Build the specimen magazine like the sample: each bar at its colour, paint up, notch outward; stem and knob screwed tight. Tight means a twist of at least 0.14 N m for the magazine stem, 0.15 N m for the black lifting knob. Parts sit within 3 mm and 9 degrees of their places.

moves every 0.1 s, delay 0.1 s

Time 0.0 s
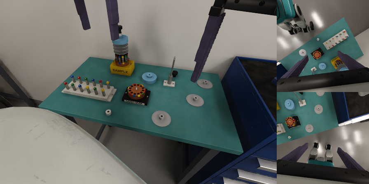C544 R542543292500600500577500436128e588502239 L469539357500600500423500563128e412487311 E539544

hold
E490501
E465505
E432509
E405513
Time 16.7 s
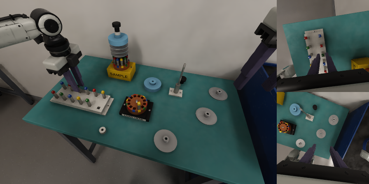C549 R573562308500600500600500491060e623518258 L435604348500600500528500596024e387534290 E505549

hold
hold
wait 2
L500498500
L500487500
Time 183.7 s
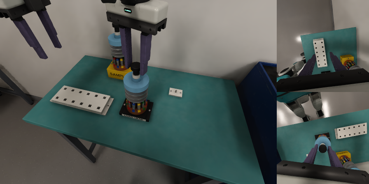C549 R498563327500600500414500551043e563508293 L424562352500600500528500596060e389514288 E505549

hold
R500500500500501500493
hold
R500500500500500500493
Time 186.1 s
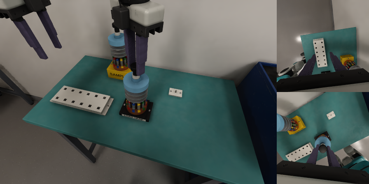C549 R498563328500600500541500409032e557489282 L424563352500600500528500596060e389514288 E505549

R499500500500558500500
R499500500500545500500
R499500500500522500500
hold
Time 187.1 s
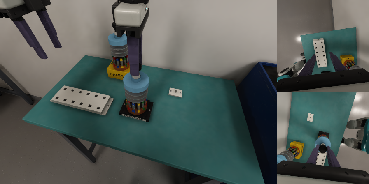C549 R497563327500600500480500402043e555487281 L424562352500600500528500596060e389514288 E505549

hold
R501498501
R501490500
R502480499
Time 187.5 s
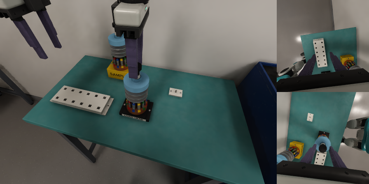C549 R497562328500600500480500402056e555487280 L424562352500600500528500596060e389514288 E505549

R511470496500498500500e508488489
R523467492500497500509e519484485
R538478487500496500500e536485484
R549492484500495500515e548489483
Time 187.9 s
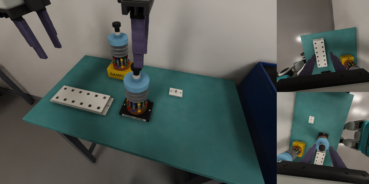C549 R505550325500600500482500402056e564481275 L424562352500600500528500596060e389514288 E505549

R554499483500494500500e552494481
R555500481499494500510e550498479
R554499481499495499500
R552499482499495499503
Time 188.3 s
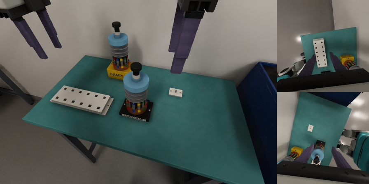C549 R528549317499600501491500400077e587479265 L424562352500600500528500596060e389514288 E505549

R543500486499495499500
R532501490
R517500494499499499500
hold
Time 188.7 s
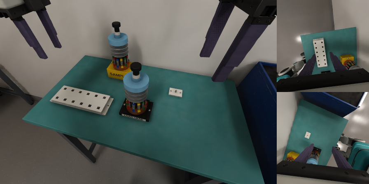C549 R544549311500600500496500400080e599482259 L424562352500600500528500596060e389514288 E505549

R500500500
R500500501500500500500
hold
R500500500
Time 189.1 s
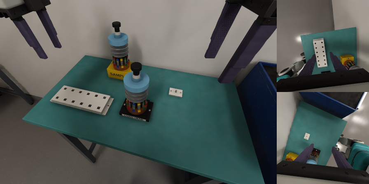C549 R545548311500600500497500400080e599482259 L424562352500600500528500596060e389514288 E505549

hold
hold
hold
hold
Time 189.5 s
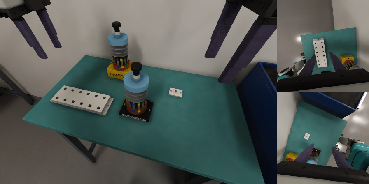C549 R545548311500600500497500400080e599482259 L424562352500600500528500596060e389514288 E505549

hold
hold
hold
hold
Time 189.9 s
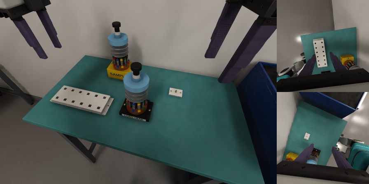C549 R545548311500600500497500400080e599482259 L424562352500600500528500596060e389514288 E505549

done
